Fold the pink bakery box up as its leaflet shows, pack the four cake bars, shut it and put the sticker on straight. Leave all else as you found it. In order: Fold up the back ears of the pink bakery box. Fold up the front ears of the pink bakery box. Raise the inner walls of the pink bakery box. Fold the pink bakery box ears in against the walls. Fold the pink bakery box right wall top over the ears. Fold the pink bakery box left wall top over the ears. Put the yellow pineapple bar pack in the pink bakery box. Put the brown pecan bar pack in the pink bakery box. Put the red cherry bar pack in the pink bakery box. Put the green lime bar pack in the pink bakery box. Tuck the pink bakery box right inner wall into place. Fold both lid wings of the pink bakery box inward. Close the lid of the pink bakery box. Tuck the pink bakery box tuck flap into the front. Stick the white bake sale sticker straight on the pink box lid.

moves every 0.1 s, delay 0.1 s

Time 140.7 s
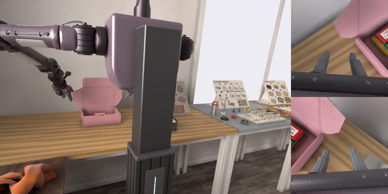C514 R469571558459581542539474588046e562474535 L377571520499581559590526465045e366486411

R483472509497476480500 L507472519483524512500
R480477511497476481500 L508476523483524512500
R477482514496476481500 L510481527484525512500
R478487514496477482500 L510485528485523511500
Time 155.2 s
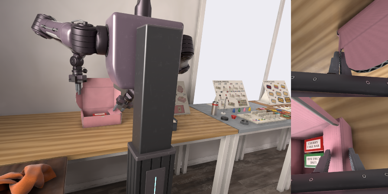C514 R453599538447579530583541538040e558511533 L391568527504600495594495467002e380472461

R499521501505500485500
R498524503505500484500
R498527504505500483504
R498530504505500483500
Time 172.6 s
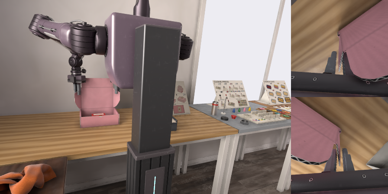C514 R452569550497600500550502587013e522471533 L388569526503600500595497468013e376472456

L501499498501500500500
L502499500
L502499500500500500487
hold
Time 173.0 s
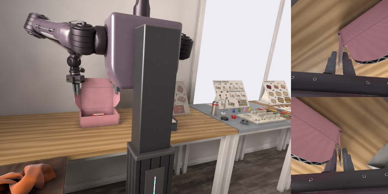C514 R452569550497600500550502587013e522472533 L388568526504600502595497468013e376472455

hold
hold
hold
hold
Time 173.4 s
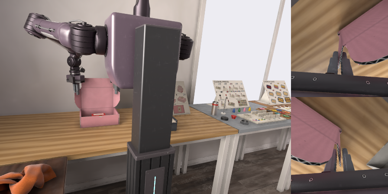C514 R452569550497600500550502587013e522472533 L388568526503600502595497468003e376472455

hold
R502499499500500500488
hold
hold
hold
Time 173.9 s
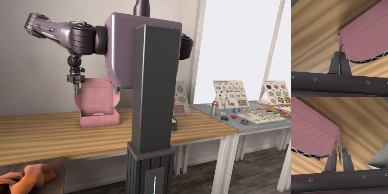C514 R452569550497600500550502587013e522472533 L388568526503600502595498468002e376472455

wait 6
L502500499
L503500499
hold
hold
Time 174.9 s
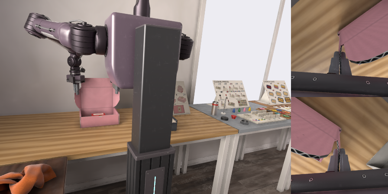C514 R452569550497600500550502586002e522472533 L388568526503600502595498469002e376472455

R500500496501507501500 L505500497501493500500
R499500492503514501500 L508501495503486501500
R498500490503517501500 L509501494504483501500
R498500490503517501500 L509501494503483500500
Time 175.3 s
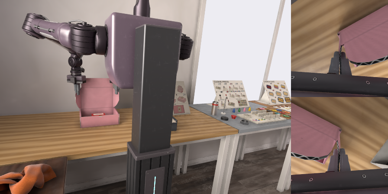C514 R451569548496600504565500576002e523473534 L390569524500600506599501486002e374473452

R498500491503516501500 L509501495503483500500
R498500492503517501500 L509501496503483500500
R498500492502517502500 L509501496503483500500
R498501492502517502500 L509501496504483500500
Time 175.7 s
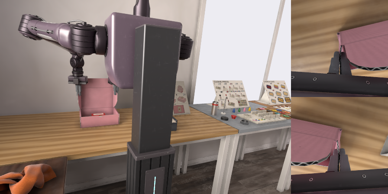C514 R450569544495599510582498557002e523475534 L393569523497599511599501513002e373475449

R498501493503517502500 L509502496504483500500
R498500493502516502500 L509502497504483499500
R497500494502516502500 L509501497504483499500
R497501494502517503500 L509502498504483499500e500501501
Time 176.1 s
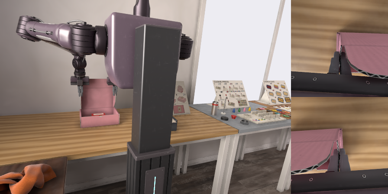C514 R448570542494599516594500534002e522477534 L397570522494599516592500538002e371477447

R498501494502517503500 L508502499504484499500
R498500495502515503500 L508501499504485499500
R499500497501509502500 L505501499503490499500
R500499498
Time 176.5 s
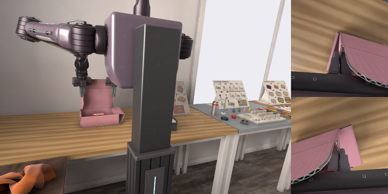C514 R447571540494598520599504513002e520479534 L399570521492598519582496557002e371477447

hold
hold
R501497505495494497500e495491497 L498498503495504499500
R500495511491488495500e489485494 L495496506491508498500
R500495513492486496500 L494497507492512498500
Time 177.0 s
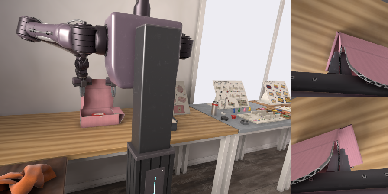C514 R447570541495599514598502519002e519475533 L398570522494599514584498554002e373477451

R502496510494485497500 L494498505494515498500
R504497506495484497500 L494498503495516498500
R505497505496483498500 L494499501496517498500
R505498505497482499500 L494499501497518499500
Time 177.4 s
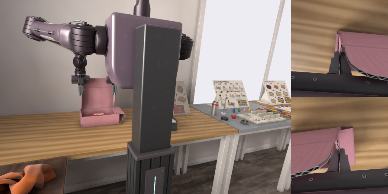C514 R447569546498600504591500542002e518473532 L395568525499600505594499533002e375475454

R505499505498482499500 L494499501498518499500
R505499504499482500500 L495500500499518499500
R505500503500482501500 L495500499500518499500
R505500503500482501500 L495500499500518499500e502495502
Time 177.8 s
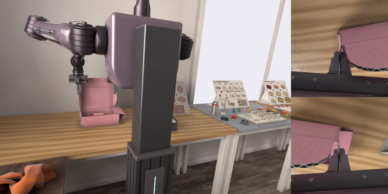C514 R449569549498600501576501565002e519472532 L392568525501600502600499506002e375474455

R505499502500482501500 L495500500500518499500
R504500503500482501500 L495500500500518499500
R503500504500483501516 L496500500501517499500
R502500502500489501500 L498500500501510499500
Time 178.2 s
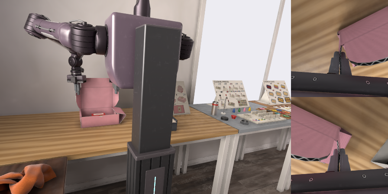C514 R451569550498600499555502583002e520470532 L389568525503600502598498478002e376472455

hold
hold
L502500500500500500500
hold
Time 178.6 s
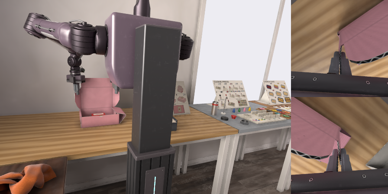C514 R451569551497600499549502587018e520469532 L389568525503600502596498473002e376472455

R504497499501501501540
R510482495503506505540
R518469491504511511538 L501500500500500499500
R527481488506516517500 L500500502497500498500
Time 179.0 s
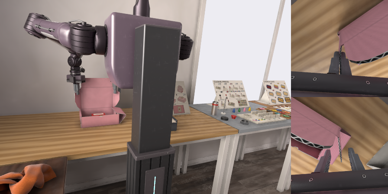C514 R453563549491600503555503584054e532466535 L389568525503600502596498472002e376472455

R532501484507521522500 L500499505494500497500
R526519483502523525500 L499499506493499497500
R516530483496521527500 L499499506493499497500
R511537483492520528500 L499500503496500498500
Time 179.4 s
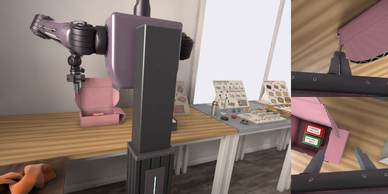C514 R464564544465593515573517566070e558472536 L388568528506600494596493473002e380472461

R508540484490519529500
R505542486490518529500
R502542490491517527500e519545484 L501500498
R492536497494512518500
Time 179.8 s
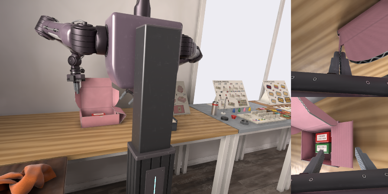C514 R468584537431570519571561534070e582499527 L388568529507599491596491473002e382473464

R482527503
R484515503500500502500
R493505500
hold
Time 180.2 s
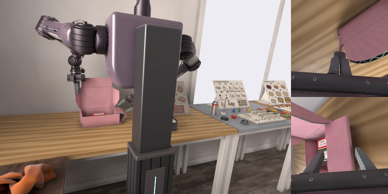C514 R462594538425562522566570526070e576505529 L388568529508599491596490473002e382472465

hold
L501500498
hold
hold
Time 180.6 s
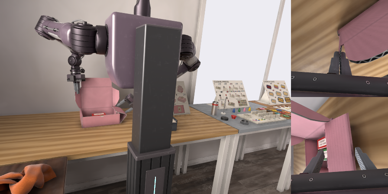C514 R462594538425562522566570527070e576505529 L388568529507599491596491473002e382472464

R500500499
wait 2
R496506507498498506505 L501500497
R491511513496497511500 L502500496
R488509509497498507500
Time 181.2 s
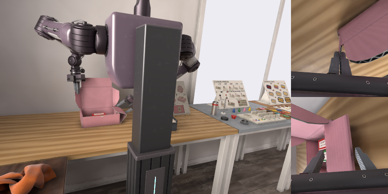C514 R460596541419556518559576526070e575508529 L388568528507599492596491473002e381472464

R487505503 L501500497
R488500499501500500493
R492497496501500499483
R494496495502500497500
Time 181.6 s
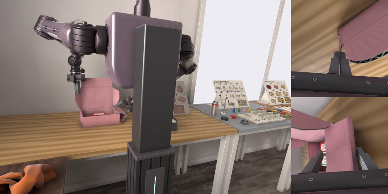C514 R455597541419556517558577526070e571510530 L388568528507599492596491473002e381472463

R494496496502500496478
R494497497502500496500
R495499498502500496496
R495500497502500496500
